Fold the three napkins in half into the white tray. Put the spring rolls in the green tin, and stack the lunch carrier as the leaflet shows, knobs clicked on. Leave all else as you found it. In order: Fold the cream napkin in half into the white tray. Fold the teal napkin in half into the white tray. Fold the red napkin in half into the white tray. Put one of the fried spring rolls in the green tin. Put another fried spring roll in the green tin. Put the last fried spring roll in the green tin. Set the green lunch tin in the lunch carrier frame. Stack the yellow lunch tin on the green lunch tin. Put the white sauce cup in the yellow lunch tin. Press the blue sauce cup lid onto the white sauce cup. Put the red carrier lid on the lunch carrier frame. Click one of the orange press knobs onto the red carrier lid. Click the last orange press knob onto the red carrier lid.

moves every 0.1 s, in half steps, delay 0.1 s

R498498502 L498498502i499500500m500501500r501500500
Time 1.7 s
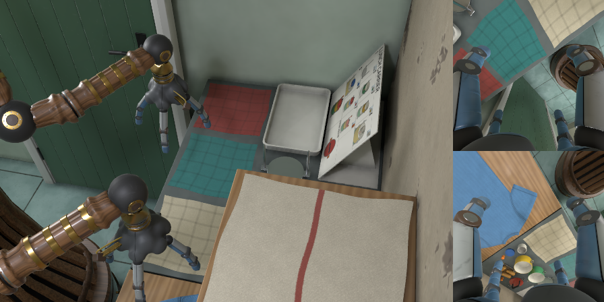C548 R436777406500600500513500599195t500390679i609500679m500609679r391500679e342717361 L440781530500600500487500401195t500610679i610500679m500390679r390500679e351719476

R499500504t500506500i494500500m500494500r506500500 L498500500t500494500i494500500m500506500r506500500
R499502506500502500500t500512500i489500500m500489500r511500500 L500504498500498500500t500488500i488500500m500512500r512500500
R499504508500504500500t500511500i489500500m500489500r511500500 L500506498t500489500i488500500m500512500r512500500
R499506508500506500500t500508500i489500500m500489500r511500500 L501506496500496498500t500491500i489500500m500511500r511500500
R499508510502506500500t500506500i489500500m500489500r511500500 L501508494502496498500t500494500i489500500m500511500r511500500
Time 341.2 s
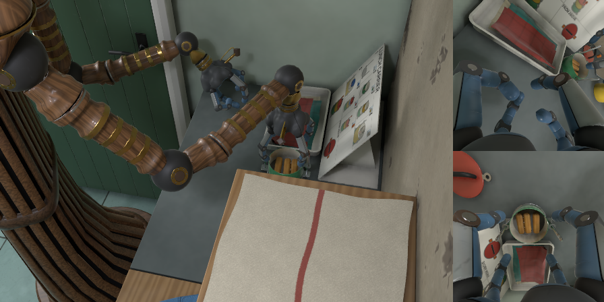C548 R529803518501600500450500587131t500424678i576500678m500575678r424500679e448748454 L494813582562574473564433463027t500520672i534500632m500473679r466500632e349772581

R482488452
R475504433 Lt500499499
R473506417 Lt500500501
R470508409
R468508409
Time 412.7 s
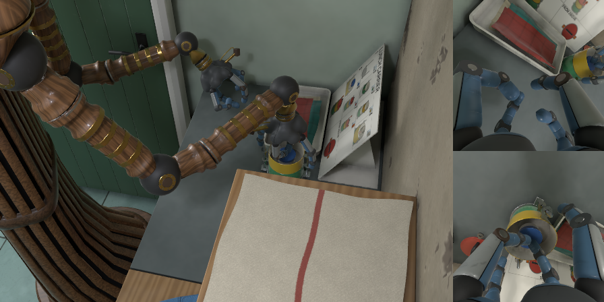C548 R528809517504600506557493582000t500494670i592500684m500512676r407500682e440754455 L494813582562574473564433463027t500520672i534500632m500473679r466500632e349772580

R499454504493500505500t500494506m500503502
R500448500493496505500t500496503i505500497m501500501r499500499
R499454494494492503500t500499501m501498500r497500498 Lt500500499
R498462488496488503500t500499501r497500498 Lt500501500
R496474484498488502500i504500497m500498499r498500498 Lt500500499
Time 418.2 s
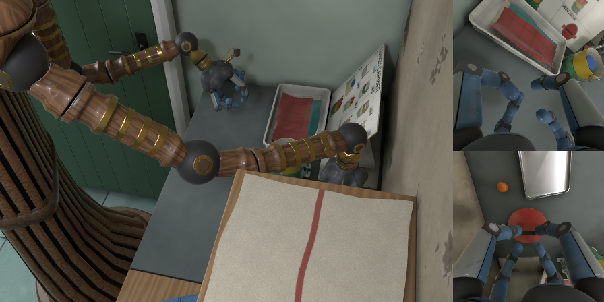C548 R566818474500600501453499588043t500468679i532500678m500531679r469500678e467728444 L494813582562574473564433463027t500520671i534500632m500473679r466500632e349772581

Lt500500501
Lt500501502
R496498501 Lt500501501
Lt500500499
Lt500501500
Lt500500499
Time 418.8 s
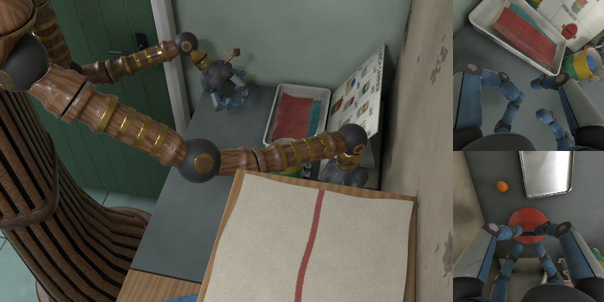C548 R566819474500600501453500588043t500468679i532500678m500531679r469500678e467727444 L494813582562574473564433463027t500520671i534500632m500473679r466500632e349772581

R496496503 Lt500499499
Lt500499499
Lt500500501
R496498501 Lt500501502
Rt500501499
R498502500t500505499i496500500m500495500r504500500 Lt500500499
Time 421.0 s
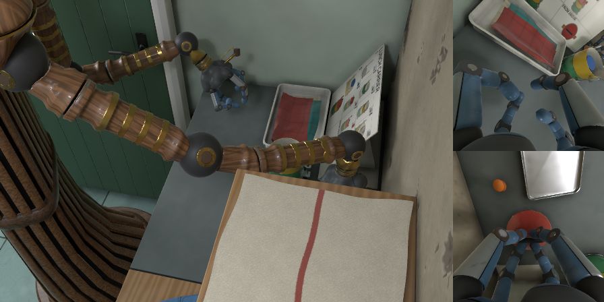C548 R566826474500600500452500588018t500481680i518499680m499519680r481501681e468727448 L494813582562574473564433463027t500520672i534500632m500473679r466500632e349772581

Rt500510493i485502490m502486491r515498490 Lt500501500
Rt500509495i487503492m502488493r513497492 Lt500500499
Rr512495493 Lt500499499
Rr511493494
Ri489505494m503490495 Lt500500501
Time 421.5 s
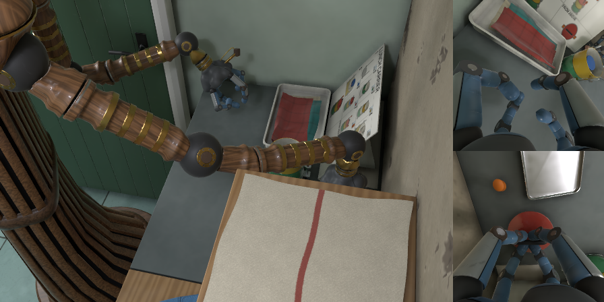C548 R566826474500600500452500588012t500484676i514498676m498515676r484503676e468727448 L494813582562574473564433463027t500520671i534500632m500473679r466500632e349772581

Lt500501502
Rm504490495r512492494 Lt500501501
R496490501 Lt500500499
R496480501i489506494r512491493 Lt500500499
R496470501
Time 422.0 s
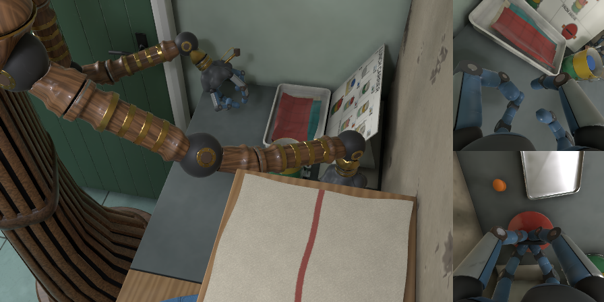C548 R566825474500600500452500588012t500484677i514498676m498515676r484502677e468727448 L494813582562574473564433463027t500520672i534500632m500473679r466500632e349772581

R496462501t500509495m505490494r513490492 Lt500499499
R492456501t500509494i488507492m505489493r514490491
R488452504t500510494m505488493e500496482 Lt500500501
R479448507r514489491e493502477 Lt500501502
R467444510m506489494e485512476 Lt500501501
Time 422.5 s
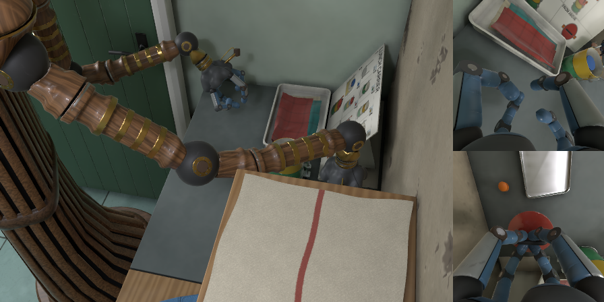C548 R565815474501600500452501588011t500484676i514498676m498514676r484502676e466728442 L494813582561574473564433463026t500519671i534500632m500473679r466500632e349772581

R456448516e479518479 Lt500500499
R452450518 Lt500500499
R449454525i488508493r514488491
R448458531500498502500 Lt500499499
R445462540501496504500 Lt500499500
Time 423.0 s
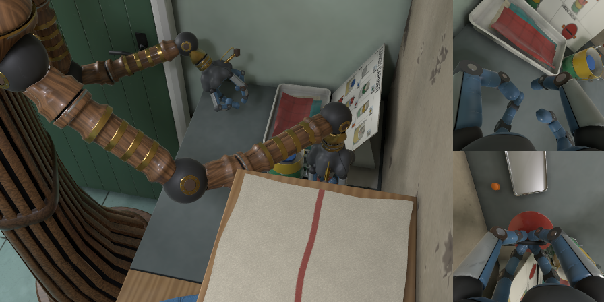C548 R554802478502600500452501588011t500484676i514498676m498514676r484502676e458735434 L494813582561574473564433463027t500520671i534500632m500473679r466500632e349772581

R444464548501496504500 Lt500500501
R445470554500496502500 Lt500501502
R449476555500496502500 Lt500501501
R455484558t499510494i489509494m507489494 Lt500500499
R463490559 Lt500501500
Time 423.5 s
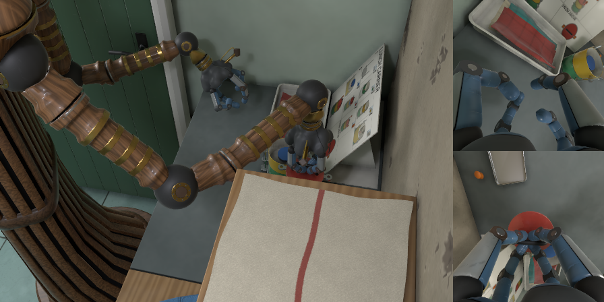C548 R540793491501600500449501586011t500484676i514498676m498514676r484501676e453741436 L494813582562574473564433463027t500520673i534500632m500473679r466500632e349772581

R470494561 Lt500500499
R474496562 Lt500499499
R478494559t500507496i487499492m500488492r514500492
R481494555m500489493 Lt500500501
R484498548t500494505i506499505m500506505r493503506e513492520 Lt500501502
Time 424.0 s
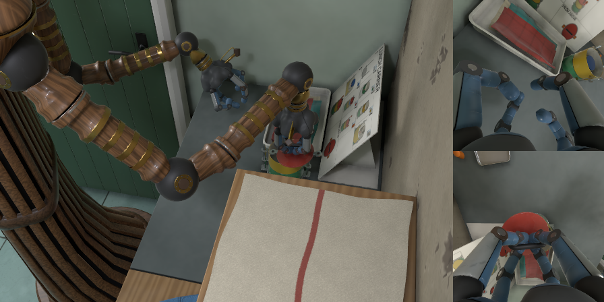C548 R533792507500600500449500586003t500488674i510501674m500510674r490497673e453742443 L494813582562574473564433463026t500519671i534500632m500473679r466500632e349772580

R485500540t500491505i505500505m501505505r495502505 Lt500501501
R488500532i508500504m501503504r497502504
R491502525t500501500i500500499m501500500r500501500 Lt500501500
R494502517t500508496i490500494m500491494r509500494 Lt500500499
Rt500513494i482500490m500484490r516500490
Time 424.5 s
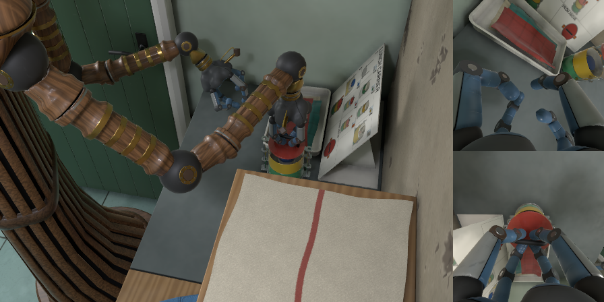C548 R530792518500600500449500586016t500480679i516500678m500515679r484500679e455742448 L494813582562574473564433463027t500520672i534500632m500473679r466500632e349772581

Rt500512493i482500489m500483489r517499489 Lt500499499
hold
Ri487500492r513501492 Lt500501501
Rt500493503i508500504m499508504r495501504 Lt500500501
Rt500496502i503500502m499503502r497501502 Lt500499499
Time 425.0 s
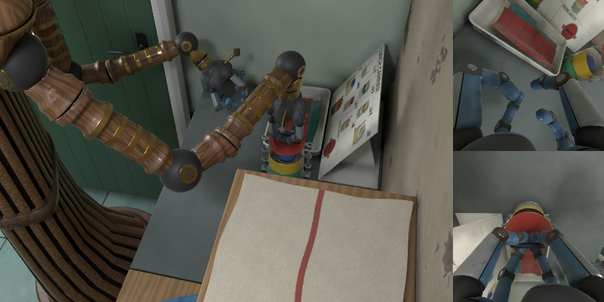C548 R529792519500600500449500586002t500488675i509500674m501509675r490499675e455742448 L494813582562574473564433463027t500520672i534500632m500473679r466500632e349772581

Rt500503499i495500497m500495497r505501497 Lt500500499
R498498498t500511494i485501490m500484490r515500490 Lt500500499
Ri484501490m500484490r516500490 Lt500499499
Rt500508495 Lt500499500
Lt500500501
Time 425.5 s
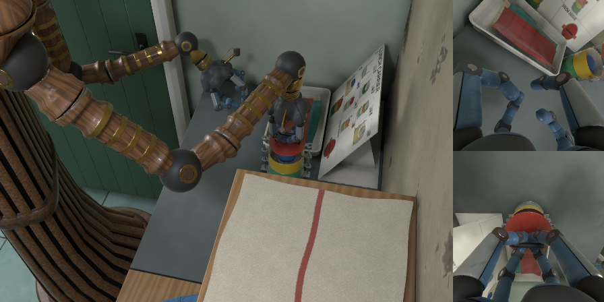C548 R529793519500600500449500586003t500487675i509500674m500510675r490499675e455742448 L494813582562574473564433463027t500519671i534500632m500473679r466500632e349772581

Lt500501502
R496504501500496500500 Lt500501501
R494510501 Lt500500499
R496514501500496498500 Lt500501500
R496514501 Lt500500499
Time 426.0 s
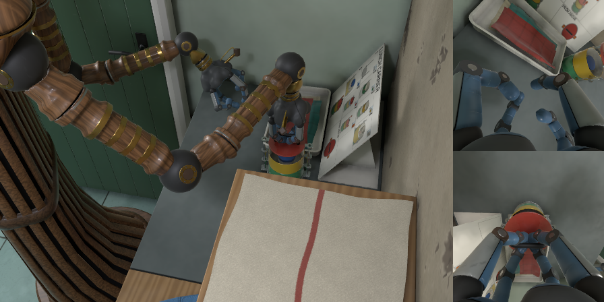C548 R529794519500600500447500585003t500487675i509500674m501510675r490499675e454742448 L494813582562574473564433463027t500520672i534500632m500473679r466500632e349772581

R496512501 Lt500499499
R498510500 Lt500499499
R498504500 Lt500500501
Lt500501502
hold
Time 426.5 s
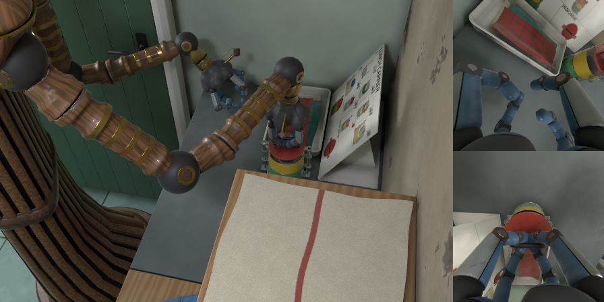C548 R529798519500600500446500584003t500487675i509500674m501510675r490499675e453743448 L494813582562574473564433463026t500519671i534500632m500473679r466500632e349772581

Lt500500499
R498498500 Lt500501500
R498500500 Lt500500499
R498504500500502500500 Lt500499499
R498506500 Lt500499499
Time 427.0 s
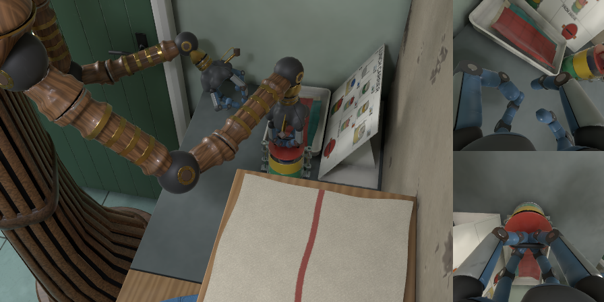C548 R529798519501600500446500584003t500487675i509500674m501510675r490499675e453743448 L494813582562574473564433463027t500520672i534500632m500473679r466500632e349772581

R498508500 Lt500500501
R498508500 Lt500501502
R496508501 Lt500501501
R498508500 Lt500500499
R498508500 Lt500501500
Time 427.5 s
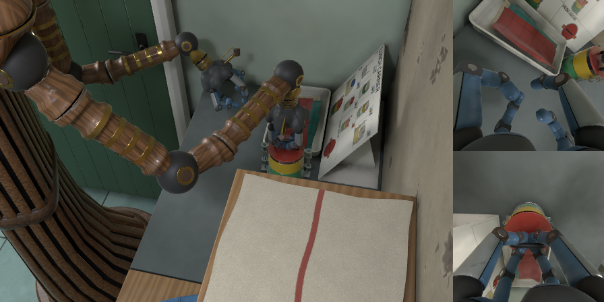C548 R529801519500600500447500585003t500487675i509500674m501510675r490499675e452744449 L494813582562574473564433463027t500520672i534500632m500473679r466500632e349772580

R498506500 Lt500500499
Lt500499499
R496500499
Lt500500501
R498498500 Lt500501502
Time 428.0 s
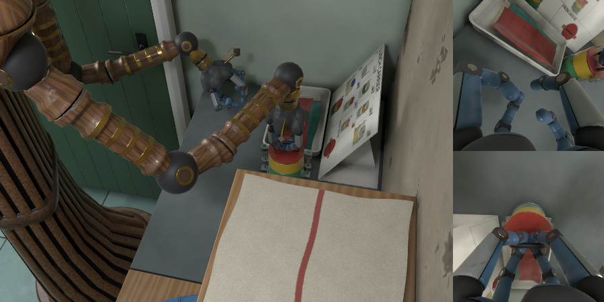C548 R529803519500600500447500585003t500487675i509500674m501510675r490499675e452744449 L494813582562574473564433463026t500519671i534500632m500473679r466500632e349772581

Lt500501501
R498498500t500503498i495500496m499494496r506501496 Lt500500499
Rt500497501i504500501m500503501r497501501 Lt500501500
Rt500492503i511500503m500510503r490501503 Lt500500499
Rt500486503i516501504m500515503r485501503 Lt500499499
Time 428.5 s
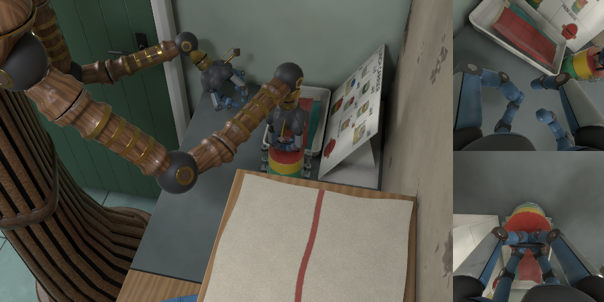C548 R529803519500600500447500585008t500485676i512499675m500512676r488499676e452744449 L494813582562574473564433463028t500520672i534500632m500473679r466500632e349772580

Rt500488502i515501503m500515502r485500502
Ri510500502 Lt500500501
Rm500505501r494500501 Lt500501502
Rt500499500 Lt500501501
Ri501500500 Lt500500499
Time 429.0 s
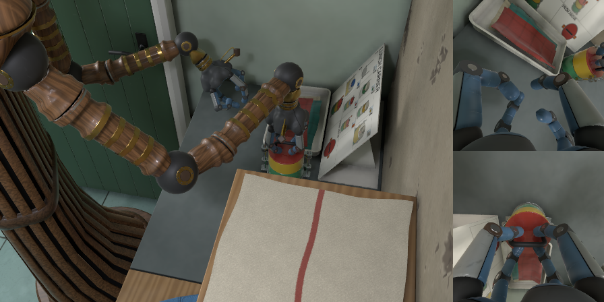C548 R529802519500600500447500585037t500472679i528500679m500528679r471500679e452744449 L494813582562574473564433463027t500520672i534500632m500473679r466500632e349772580

Lt500500499
hold
Lt500499499
hold
R498494500 Lt500500501
R498478500t500503499i494500498m500495498r505500498 Lt500501502
R498464498t500502500i498500500m500498500r502500500 Lt500501501
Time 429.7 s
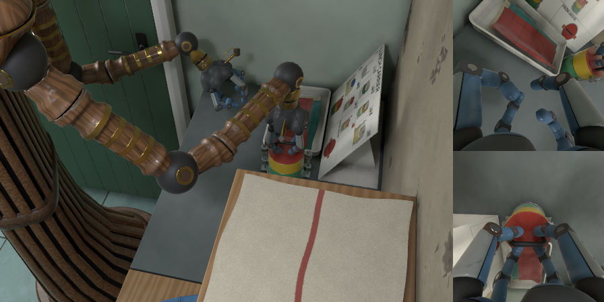C548 R529802519500600500447500585037t500472679i528500679m500528679r471500679e452744449 L494813582562574473564433463027t500520672i534500632m500473679r466500632e349772580

R498456498t500504498i494500497m500494497r506500497 Lt500500499
R497458494t500500501i501500501m500501501r499500501 Lt500500499
R495470476500502500500i502500501r499500501
R492484453500504502500 Lt500499499
R489494429 Lt500499500
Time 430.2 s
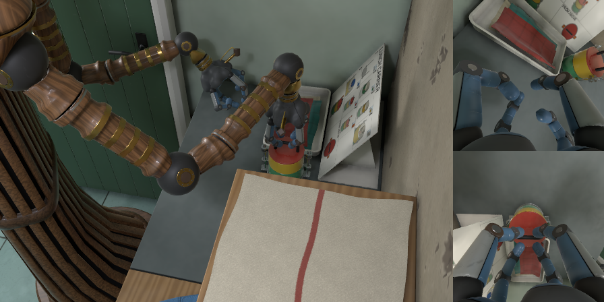C548 R528792516501600500448500585033t500474679i526500678m500526678r474500678e453743447 L494813582562574473564433463027t500520671i534500632m500473679r466500632e349772580

R488498411500502500500 Lt500500501
R487506405 Lt500501502
R488514407e468514454 Lt500501501
R488524409 Lt500500499
R492530406 Lt500501500
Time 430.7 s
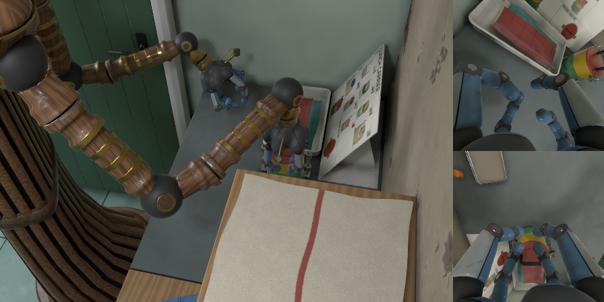C548 R526794491501600501449500586034t500473679i527500679m500527679r474500679e443749435 L494813582562574473564433463027t500520672i534500632m500473679r466500632e349772580

R491536404 Lt500500499
R491536402 Lt500499499
R489538403
R489536403498502500500 Lt500500501
R489532405 Lt500501502
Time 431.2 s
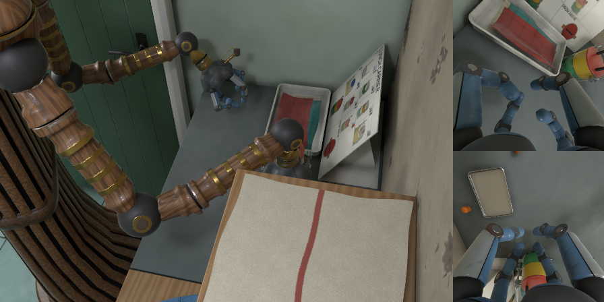C548 R524805464500600501449499586034t500473679i527500679m500527679r474500679e430754425 L494813582562574473564433463026t500519671i534500632m500473679r466500632e349772580

R489528405 Lt500501501
R488526407e474500469
R488528411 Lt500501500
R489528417 Lt500500499
R490526425
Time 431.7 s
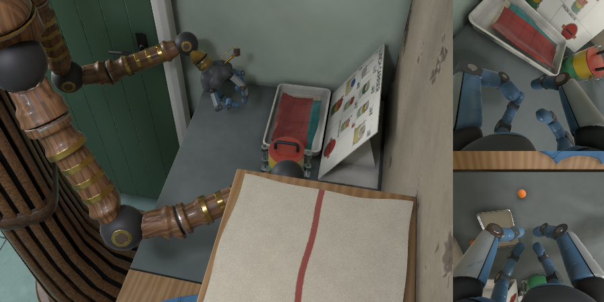C548 R521813438500600501450499586034t500473679i527500679m500527679r474500679e420756418 L494813582562574473564433463028t500520672i534500632m500473679r466500632e349772580

R491526435 Lt500499499
R494528442
R496528452 Lt500501501
R495526460 Lt500500501
R496524470 Lt500499499
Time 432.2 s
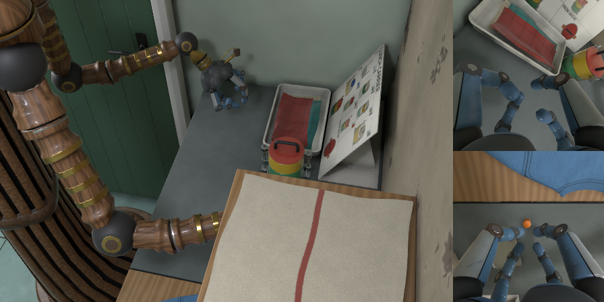C548 R520822421500600501450499586034t500473679i527500679m500527679r474500679e416755414 L494813582562574473564433463027t500520672i534500632m500473679r466500632e349772580

R497520480 Lt500500499
R497508490 Lt500500499
Lt500499499
Lt500499500
Lt500500501
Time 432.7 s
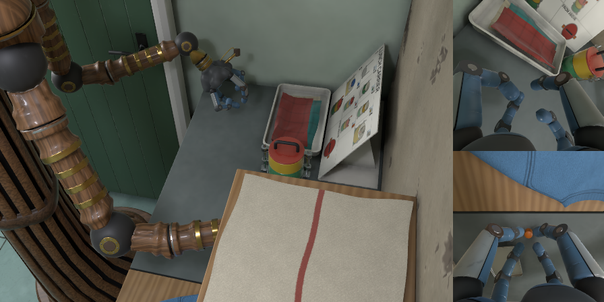C548 R520826417500600500450500586034t500473679i527500679m500527679r474500679e415755413 L494813582562574473564433463026t500519670i534500632m500473679r466500632e349772580

Lt500501502
Lt500501501
R498498502 Lt500500499
Lt500501500
Lt500500499
Lt500499499
Lt500499499
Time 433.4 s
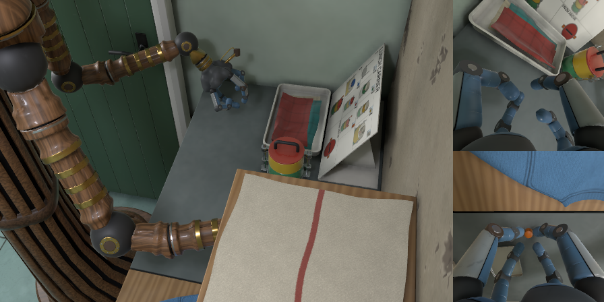C548 R520826418500600500450500586034t500473679i527500679m500527679r474500679e415755413 L494813582562574473564433463027t500520671i534500632m500473679r466500632e349772580

Rt500501500 Lt500500501
R498502502t500502499i498500499m500499499r501500499 Lt500501502
R498508502t500506498i492500497m500492497r508500497
R496516501t500502500i498500500m500498500r502500500 Lt500500499
R498520500t500503498i496500498m500496498r504500498 Lt500501500
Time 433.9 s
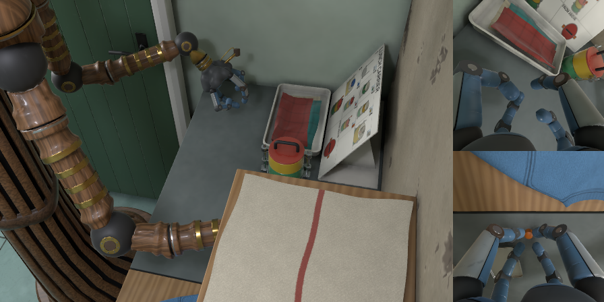C548 R520827418500600500450500586026t500477678i523500677m500523677r477500677e415755413 L494813582562574473564433463027t500520672i534500632m500473679r466500632e349772580

R498520502t500508496i489500495m500489495r511500495 Lt500500499
R498516502t500501500i499500500m500499500r501500500 Lt500499499
R498510502t500502500i496500499m500496499r504500499 Lt500499499
Rt500501500i497500499r502500499 Lt500500501
Rt500502499i497500499m500498499r502500499 Lt500501502
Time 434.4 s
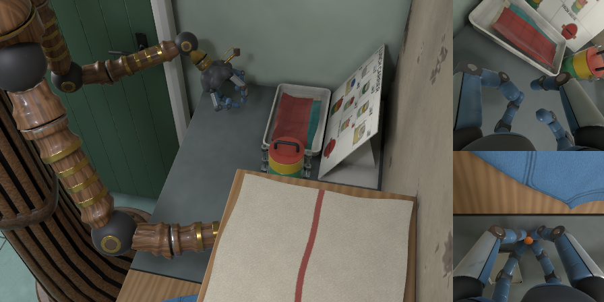C548 R520832418500600500450500586018t500481677i519500676m500518676r482500676e415756414 L494813582562574473564433463026t500519671i534500632m500473679r466500632e349772580

Rt500501500i499500500r501500500 Lt500501501
Rt500499501i501500501m500502501r498500501 Lt500500499
Rt500504499i494500497m500494498r506500498 Lt500501500
Rt500511494i484500490m500485491r515500491 Lt500500499
Rt500513492i481500488m500482489r518500489 Lt500499499
hold
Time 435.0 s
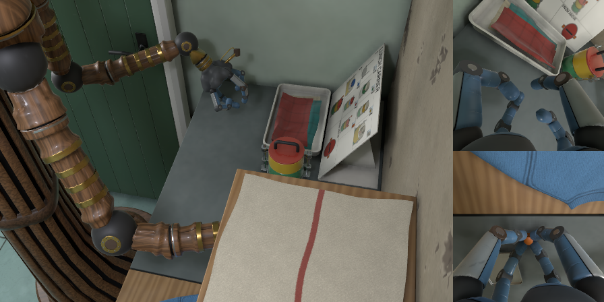C548 R520832418500600500450500586015t500482676i517500675m500517675r483500675e415756414 L494813582562574473564433463027t500520672i534500632m500473679r466500632e349772580

Rr517500490 Lt500500501
Ri482500489m500483489 Lt500501502
Rt500512493i481500489m500482489r518500489 Lt500501501
Lt500500499
Rt500513492i480500488m500481489r519500488 Lt500501500
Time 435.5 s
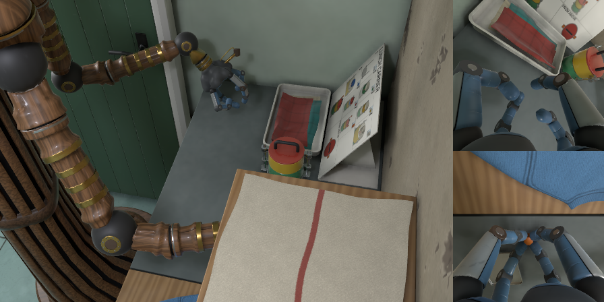C548 R520832418500600500450500586014t500483676i517500675m500516675r483500675e415756414 L494813582562574473564433463027t500520672i534500632m500473679r466500632e349772580

R496494503m500481488r520500488 Lt500500499
R497490504i480500487 Lt500499499
R495486507
R493480511 Lt500500501
R493480511 Lt500501502
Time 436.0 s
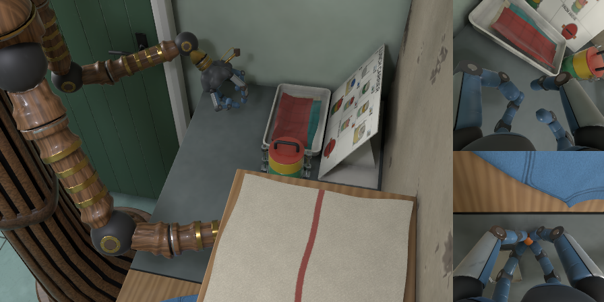C548 R519830419500600500450500587014t500483676i517500675m500516675r483500675e415756415 L494813582562574473564433463026t500519671i534500632m500473679r466500632e349772580

R495482511 Lt500501501
R497486508 Lt500500499
Lt500500499
hold
Lt500499499
hold
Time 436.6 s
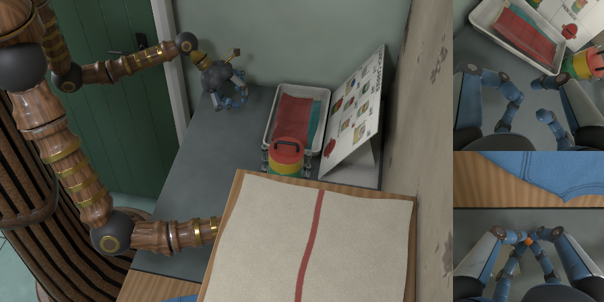C548 R519827420500600500450500586014t500483676i517500675m500516675r483500675e414757415 L494813582562574473564433463027t500520671i534500632m500473679r466500632e349772580

R497494506 Lt500500501
R494488519 Lt500501502
R492484531 Lt500501501
R491480540 Lt500500499
R490476548 Lt500500499
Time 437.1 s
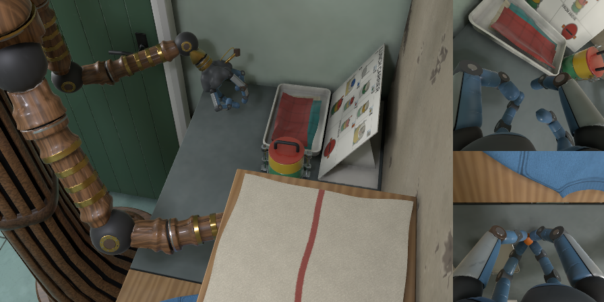C548 R518825424500600500450500586014t500483676i517500675m500516675r483500675e414757416 L494813582562574473564433463027t500520672i534500632m500473679r466500632e349772580

R491474556
R490470562e508502511 Lt500499499
R489468566m501481488r520501487e508502511 Lt500499500
R485468573 Lt500500501
R486468580 Lt500501502
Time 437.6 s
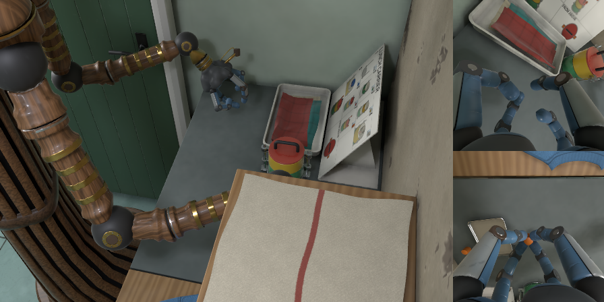C548 R516818439501600500450500587014t500483676i517500675m500516675r483500675e414759420 L494813582562574473564433463026t500519671i534500632m500473679r466500632e349772580

R485466585 Lt500501501
R483464585 Lt500500499
R483462587 Lt500501500
R484462591 Lt500500499
R484464593 Lt500499499
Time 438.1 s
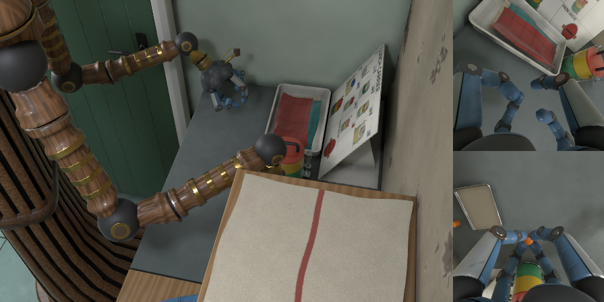C548 R513809462501600500450501587014t500483676i517500675m500516675r483500675e416761427 L494813582562574473564433463027t500520672i534500632m500473679r466500632e349772580

R484466593
R486470591 Lt500500501
R489472588 Lt500501502
R493476588 Lt500501501
R497482587e547482522
